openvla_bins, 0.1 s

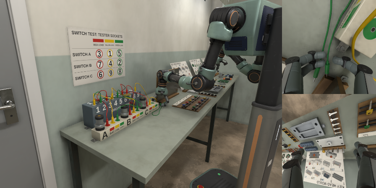R 628 -199 1421, -11 74 66, -78 34 -52, 126, tips 0 -75 146, 12 74 147, -12 74 147. L 141 88 1208, -7 96 28, -98 -12 13, 14, tips 0 16 129, 12 -15 131, -12 -15 131. Base. Camera 420, 1 -96 -28

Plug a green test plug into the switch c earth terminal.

128 128 128 128 128 128 255 128 128 128 128 128 128 128 128 128 129 127 131 128 128 128 28 128 128 128 128 128 128 128 128 128 128 128 128
